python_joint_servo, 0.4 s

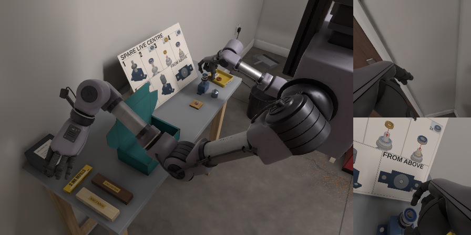R joints 4 20 103 8 -72 38, 508 -392 85, 6 17 -98, 87 -49 -3, 24, tips 15 19 108, 23 74 109, 5 43 73, -11 40 66, -27 37 59. L joints 37 5 83 -36 -106 89, 583 423 253, 29 6 -96, 19 -98 0, 96, tips 15 12 123, 26 -105 124, 5 -106 125, -16 -106 122, -40 -102 103. Torso joints 724. Base. Camera 48 726 945, 34 -63 -69, -85 -52 5
right.servo_j([0.070, 0.344, 1.799, 0.140, -1.257, 0.657])
right.gripper.move(0.024)
right.move_thumb(0.015, 0.019, 0.108)
right.move_index(0.023, 0.074, 0.109)
right.move_middle(0.005, 0.043, 0.073)
right.move_ring(-0.011, 0.040, 0.066)
right.move_little(-0.027, 0.037, 0.059)
left.servo_j([0.647, 0.090, 1.444, -0.635, -1.846, 1.555])
left.gripper.move(0.096)
left.move_thumb(0.015, 0.012, 0.123)
left.move_index(0.026, -0.105, 0.124)
left.move_middle(0.005, -0.106, 0.125)
left.move_ring(-0.016, -0.106, 0.122)
left.move_little(-0.040, -0.102, 0.103)
torso.move(0.724)
base.move(0.000, 0.000, 0.000)

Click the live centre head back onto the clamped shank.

right.servo_j([-0.126, 0.490, 1.964, 0.221, -1.131, 0.950])
right.move_index(0.024, 0.074, 0.109)
right.move_middle(0.005, 0.043, 0.074)
right.move_little(-0.027, 0.038, 0.059)
